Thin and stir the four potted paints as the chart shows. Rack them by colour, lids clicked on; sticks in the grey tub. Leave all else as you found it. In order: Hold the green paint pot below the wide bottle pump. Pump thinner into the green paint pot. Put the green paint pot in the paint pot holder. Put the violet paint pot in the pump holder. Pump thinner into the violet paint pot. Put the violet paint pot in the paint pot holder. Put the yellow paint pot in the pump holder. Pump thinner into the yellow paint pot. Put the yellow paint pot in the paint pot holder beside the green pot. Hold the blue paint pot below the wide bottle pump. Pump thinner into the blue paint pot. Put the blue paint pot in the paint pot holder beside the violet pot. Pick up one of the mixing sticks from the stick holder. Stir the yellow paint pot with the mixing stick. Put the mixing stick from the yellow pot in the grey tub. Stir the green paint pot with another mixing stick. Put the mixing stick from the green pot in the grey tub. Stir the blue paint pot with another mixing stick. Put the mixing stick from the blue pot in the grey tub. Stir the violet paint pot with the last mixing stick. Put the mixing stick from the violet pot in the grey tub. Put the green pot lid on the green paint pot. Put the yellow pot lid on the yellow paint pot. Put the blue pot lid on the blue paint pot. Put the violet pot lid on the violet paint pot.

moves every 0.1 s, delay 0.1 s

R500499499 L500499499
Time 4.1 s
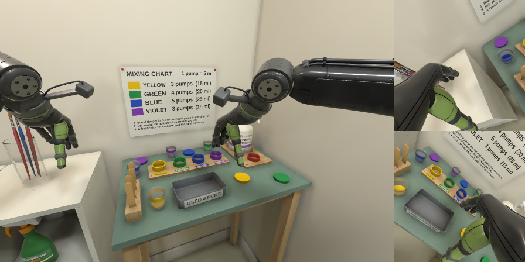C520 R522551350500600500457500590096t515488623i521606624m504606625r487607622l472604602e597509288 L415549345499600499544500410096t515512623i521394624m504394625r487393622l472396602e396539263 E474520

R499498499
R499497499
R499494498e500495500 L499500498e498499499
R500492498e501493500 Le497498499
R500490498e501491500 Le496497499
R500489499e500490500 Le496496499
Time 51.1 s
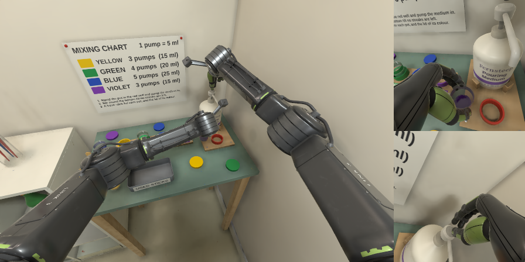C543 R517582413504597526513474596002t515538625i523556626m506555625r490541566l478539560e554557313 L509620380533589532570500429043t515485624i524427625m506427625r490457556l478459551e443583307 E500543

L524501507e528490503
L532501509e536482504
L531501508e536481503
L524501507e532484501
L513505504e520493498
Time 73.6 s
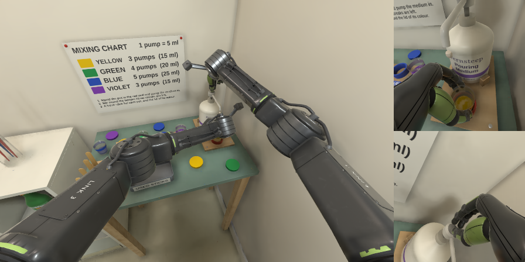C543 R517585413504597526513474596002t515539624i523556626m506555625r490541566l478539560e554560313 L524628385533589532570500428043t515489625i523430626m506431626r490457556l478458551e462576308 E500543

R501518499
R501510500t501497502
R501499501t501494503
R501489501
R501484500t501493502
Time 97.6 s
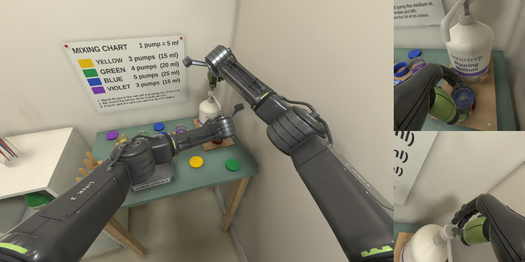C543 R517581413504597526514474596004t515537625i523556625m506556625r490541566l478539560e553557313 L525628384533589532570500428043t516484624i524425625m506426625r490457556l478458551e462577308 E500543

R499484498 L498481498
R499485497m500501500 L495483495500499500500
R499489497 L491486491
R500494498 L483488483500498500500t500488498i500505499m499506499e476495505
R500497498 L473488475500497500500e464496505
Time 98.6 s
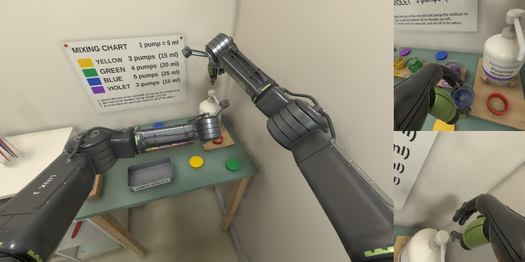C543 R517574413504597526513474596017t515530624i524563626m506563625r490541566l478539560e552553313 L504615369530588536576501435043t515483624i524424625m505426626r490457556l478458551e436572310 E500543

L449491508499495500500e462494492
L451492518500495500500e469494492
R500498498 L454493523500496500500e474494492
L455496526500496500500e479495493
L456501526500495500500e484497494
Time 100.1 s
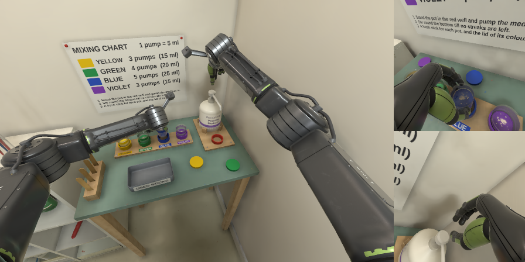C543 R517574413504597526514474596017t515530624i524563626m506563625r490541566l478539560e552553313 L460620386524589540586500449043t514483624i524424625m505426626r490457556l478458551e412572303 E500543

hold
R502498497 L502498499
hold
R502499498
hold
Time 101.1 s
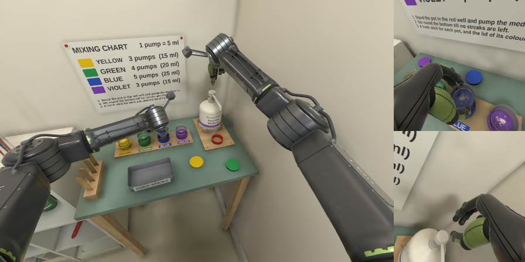C543 R517574413504597526513474596017t515530624i524563626m506563625r490541566l478539560e553553313 L460620386524589540586500449043t515483624i524424625m505426626r490457556l478458551e412572303 E500543

L499506500
L499511500500499500500
L499513500
L500514500
L500512499
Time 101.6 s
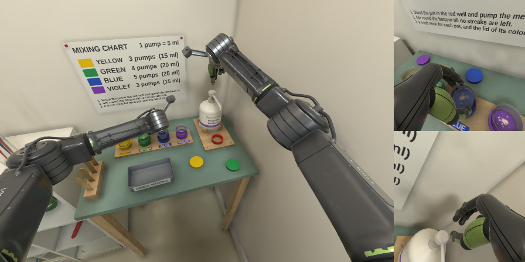C543 R517574413504597526513474596017t515530624i524563626m506563625r490541566l478539560e553553313 L460625387523589540586500450043t515483624i524424625m505426626r490457556l478458551e413574303 E500543

L500508499
L500504499e503499502
Lt499488498m501505499
L500503500
hold
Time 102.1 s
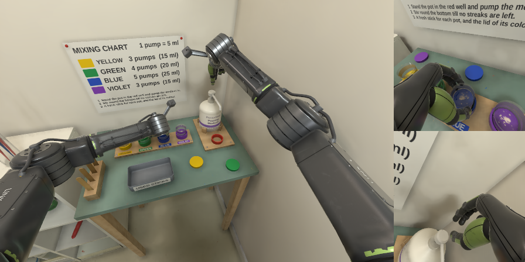C543 R517574413504597526513474596017t515530624i524563626m506563625r490541566l478539560e552553314 L460628387523588541586500450043t516484624i524425625m506427625r490457556l478458551e413575303 E500543

hold
hold
hold
hold
hold
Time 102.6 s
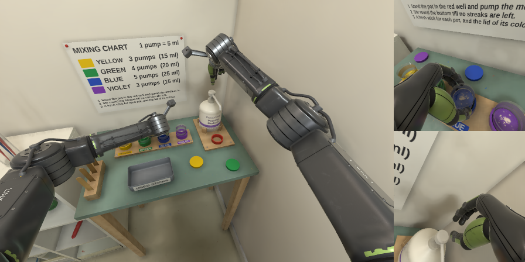C543 R517574413504597526513474596017t515530624i524563626m506563625r490541566l478539560e552553314 L460628387524588540586500450043t515484624i524425625m506427625r490457556l478458551e413575303 E500543

hold
hold
hold
hold
hold
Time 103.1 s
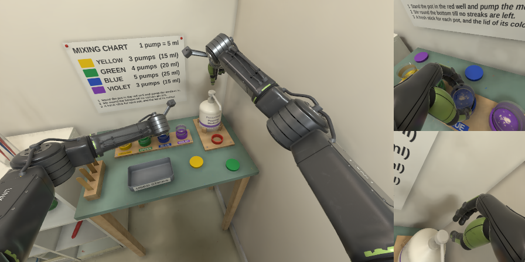C543 R517574413504597526514474596017t515530624i524563626m506563625r490541566l478539560e552553314 L460628387524588540586500450043t515484624i524425625m506427625r490457556l478458551e413575303 E500543

hold
hold
hold
hold
hold
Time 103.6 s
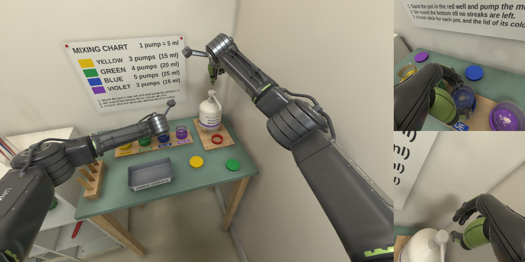C543 R517574413504597526513474596017t515530624i524563626m506563625r490541566l478539560e552553314 L460628387524588540586500450043t515484624i524425625m506427625r490457556l478458551e413575303 E500543

hold
hold
hold
hold
hold
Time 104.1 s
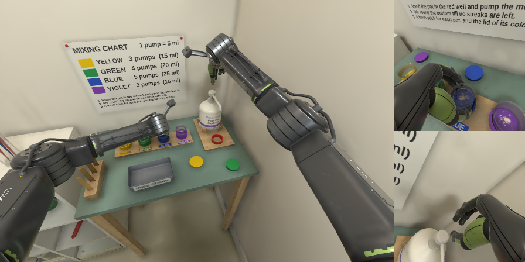C543 R517574413504597526513474596017t515530624i524563626m506563625r490541566l478539560e552553314 L460628387524588540586500450043t515484624i524425625m506427625r490457556l478458551e413575303 E500543

hold
hold
R496498498500500501500 L500502499t499493500i500502500m500502500
R489497496500500502500 L500501499t500499500i500501500m500501500
R478494492500499503500 L500499500t500502500i500498500m500498500
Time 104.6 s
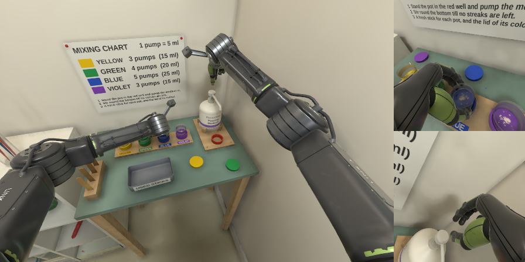C543 R516574413503597526514474596017t515530624i524563626m506563625r490541566l478539560e552553314 L460628387523588540586500450043t515484624i524425625m506427625r490457556l478458551e413575303 E500543

R468491489499498504500e486488499 L500497499t500504500i500495500m500496500e502501501
R460489484499498506500e486481498 L500489499t500510500i500489500m500486500r500501502l500501502e500496501
R458487479499499506500e488482497 L500484497500501500500t500517500i500483500m500481500r500503503l500500503
R457487474499498507500e492483497 L499482494500502500500t500512500r500502506l501502505
R460487471499498507500e495481498 L496483490500504500500t500505500r500501504l500501503
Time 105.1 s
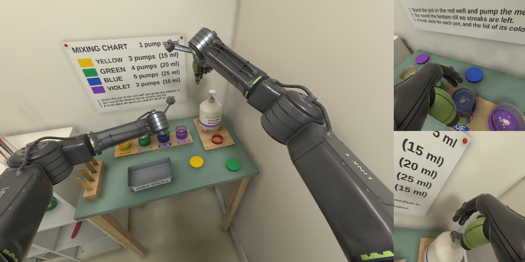C543 R499570406495597524514477596017t515530624i524563626m506563625r490541566l478539560e547547312 L460625387524589540586500449067t515495624i524413625m506413626r490458558l478459553e413573303 E500543

R465489467499499507500e501481498 L491479481500509500500l501502503
R469490462499499507500e507484498 L485473470500513500500r500500502l501501503
R472494458498498507500e509492499 L481470462500515500500r500500502
R474499458498497507500 L479467458500516500500r500500502
R480510465498498507500 L478467456500516500500r500500502l500500501
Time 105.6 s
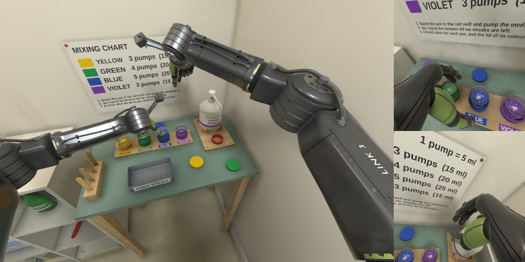C543 R479565388482596523514480597017t515530624i524563626m506563625r490541566l478539560e550539312 L453613375530589535576500435080t515501624i524406625m506406625r490460563l479461558e397567294 E500543

R487519475498498507500 L479469457500516500500r500500502l500500501
R494519486499499505500 L481471460499515500500r500500502
R499514495499499503500 L483473464499514500500
R501507498 L488480473500511500500
R502501499500500501500 L493487483500507500500
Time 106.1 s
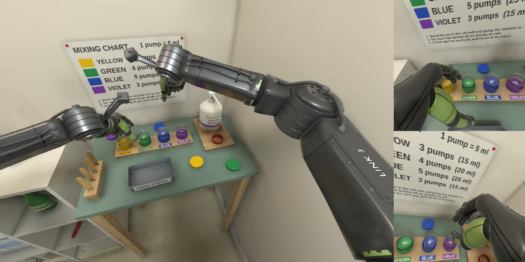C543 R472573377472594520513483598017t515530624i524563626m506563625r490541566l478539560e554545313 L442598354538589526556500417080t515501624i524406625m506406625r490460566l479461560e377559272 E500543

L497493492
hold
hold
R501499499
hold
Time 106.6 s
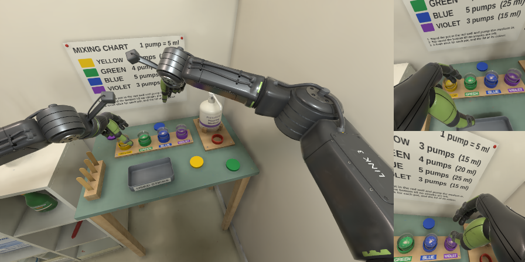C543 R472574378471594520513483598017t515530624i524563626m506563625r490541566l478539560e554545313 L440595349540589523550500414080t515501624i524406625m506406625r490460566l479461560e374557267 E500543

L501499498
hold
L501499498
hold
hold
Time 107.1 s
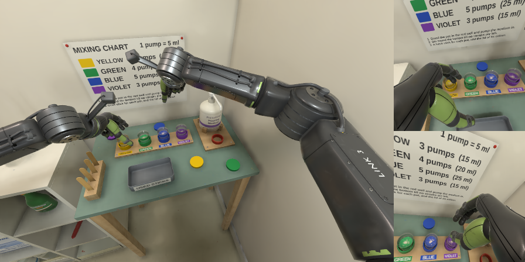C543 R472574377471594520513483598017t515530624i524563626m506563625r490541566l478539560e554545313 L440595349540589523550500414080t515501624i524406625m506406625r490460566l479461560e374557267 E500543

hold
B499506504
B497516511
B495527519
B493536526
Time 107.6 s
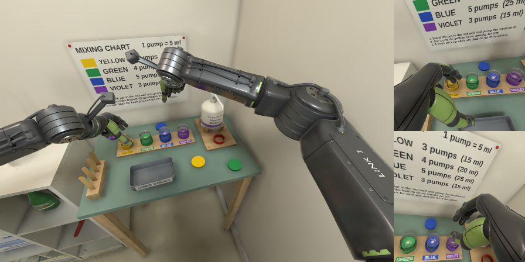C543 R471574377471594520513484598017t515530624i524563626m506563625r490541566l478539560e552545313 L439594349539589523550500414080t515501624i524406625m506406625r490460566l479461560e371557266 E500543

R494499497 B491544532
B489550536
B489553537
B489552537
B489548535
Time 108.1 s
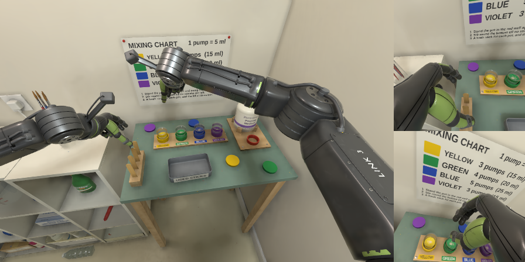C543 R472574377471594520513483598017t515530624i524563626m506563625r490541566l478539560e554545313 L440595349540589523551500414080t515501624i524406625m506406625r490460566l479461560e374557266 E500543

B491543531
B493535525
B495525518
B497514511
hold
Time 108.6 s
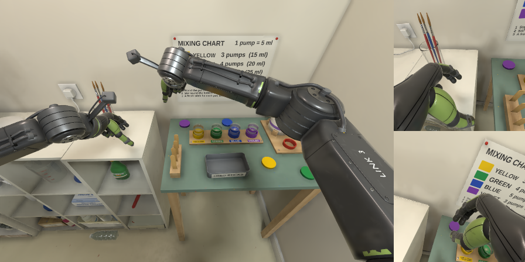C543 R473574378472594520513483598017t515530624i524563626m506563625r490541566l478539560e557545314 L441595349540589523550500414080t515501624i524406625m506406625r490460566l479461560e376557268 E500543

hold
hold
hold
hold
hold
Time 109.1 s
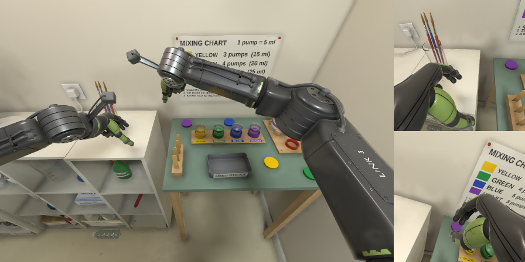C543 R472574377471594520513483598017t515530624i524563626m506563625r490541566l478539560e553545313 L440595349540589523550500414080t515501624i524406625m506406625r490460566l479461560e373557267 E500543

hold
hold
hold
hold
R501494499500499502500
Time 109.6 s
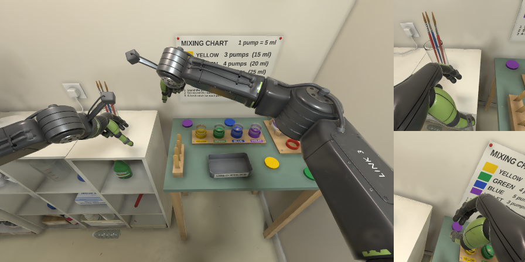C543 R472574377471594520513483598017t515530624i524563626m506563625r490541566l478539560e554545313 L440595349540589523550500414080t515501624i524406625m506406625r490460566l479461560e374557267 E500543

R503491500499499505500
R508494503499498510500
R514502506498496514500
R521518510498496517500
R524532511498496519500
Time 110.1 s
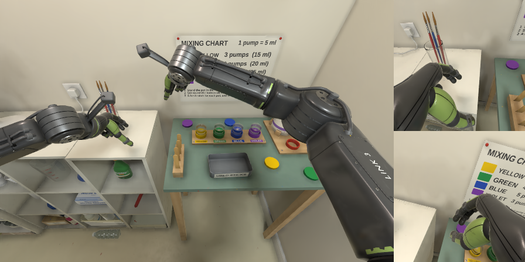C543 R474573379459590517511487598017t515530624i524563626m506563625r490541566l478539560e561549313 L440595349540589523550500414080t515501624i524406625m506406625r490460566l479461560e374557267 E500543

R525541504497495519500e538543490
R525543494497495519500e540542485
R524542485498495520500e540542480
R523540480498495519500
R522538477497496518500
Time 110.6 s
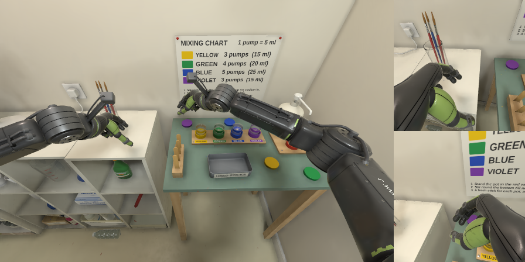C543 R485593379429570507505495600017t515530624i524563626m506563625r490541566l478539560e582570307 L440595349540589523550500414080t515501624i524406625m506406625r490460566l479461560e373557266 E500543

R520535477497496516500
R514525482499497512500
R509514489499498507500
R504506494499499503500
hold
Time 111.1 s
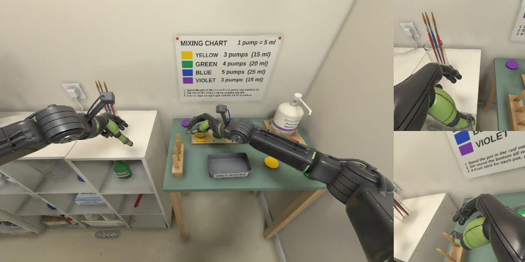C543 R492608369414551500500500600017t515530624i524563626m506563625r490541566l478539560e594584296 L440595349540589523550500414080t515501624i524406625m506406625r490460566l479461560e373557267 E500543

hold
hold
hold
hold
R500499499
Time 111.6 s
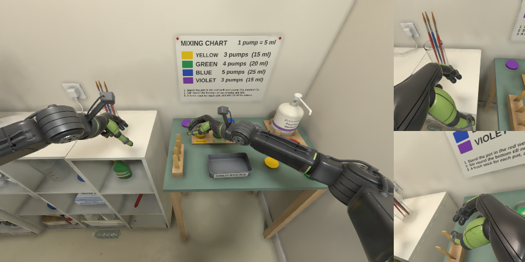C543 R493608369414550499500500600017t515530624i524563626m506563625r490541566l478539560e594585295 L440595349540589523550500414080t515501624i524406625m506406625r490460566l479461560e373557267 E500543

hold
hold
hold
R495503496
R488508493501500501500
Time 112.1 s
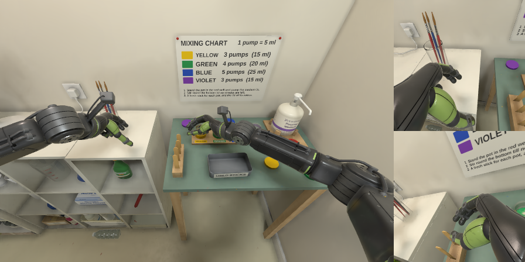C543 R493608369414550499500500600017t515530624i524563626m506563625r490541566l478539560e594585296 L440595349540589523550500414080t515501624i524406625m506406625r490460566l479461560e373557267 E500543

R482513493
R481515496500500500500
R484512498
R489509499
R495504499
